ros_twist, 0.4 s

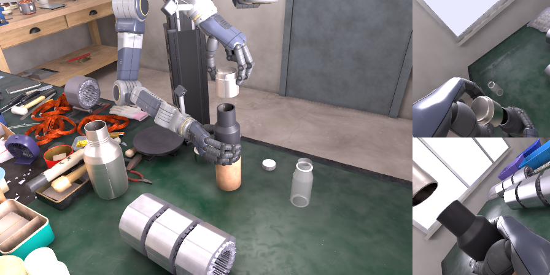R 614 -6 149, 34 93 -13, 94 -34 0, 43, tips 17 19 123, 20 78 124, 4 76 125, -13 80 122, -28 86 109. L 606 -25 333, 0 0 -100, -64 -77 0, 50, tips 16 -14 125, 24 -79 126, 7 -79 126, -10 -41 64, -21 -40 57. Camera 1317 -234 646, -82 17 -55, 24 97 -5

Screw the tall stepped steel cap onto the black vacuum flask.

right_twist: {linear: {x: 0.000, y: 0.000, z: 0.000}, angular: {x: 0.00, y: 0.00, z: 0.00}}
right_gripper: {position: 0.028}
right_thumb: {thumb_x: 0.000, thumb_y: 0.000, thumb_z: 0.000}
right_index: {index_x: 0.000, index_y: 0.000, index_z: 0.000}
right_middle: {middle_x: 0.000, middle_y: 0.000, middle_z: 0.000}
right_ring: {ring_x: 0.000, ring_y: 0.000, ring_z: 0.000}
right_little: {little_x: 0.000, little_y: 0.000, little_z: 0.000}
left_twist: {linear: {x: 0.004, y: -0.006, z: -0.032}, angular: {x: 0.01, y: 0.03, z: 0.00}}
left_gripper: {position: 0.033}
left_thumb: {thumb_x: 0.003, thumb_y: -0.049, thumb_z: -0.010}
left_index: {index_x: -0.003, index_y: 0.023, index_z: -0.004}
left_middle: {middle_x: -0.004, middle_y: 0.024, middle_z: -0.006}
left_ring: {ring_x: 0.000, ring_y: 0.000, ring_z: -0.005}
left_little: {little_x: 0.000, little_y: 0.000, little_z: -0.002}
